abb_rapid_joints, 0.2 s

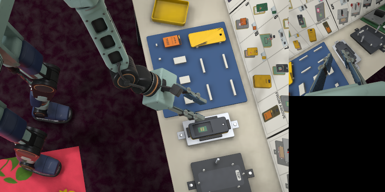R joints -10 53 -20 110 -29 -31 -146, 674 -51 901, 71 2 -71, 3 -100 0, 37. Torso joints 439. Camera 654 -508 2194, -10 34 -94, 98 18 -4
MoveAbsJ [-9.5,52.8,-20.2,110.0,-28.9,-31.0,-146.3], vmax, fine, tool0;
g_MoveTo 36.5;
Set_torso [438.9];

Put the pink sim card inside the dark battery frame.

MoveAbsJ [-19.1,52.0,-24.4,112.7,-14.7,-25.6,-145.9], vmax, fine, tool0;
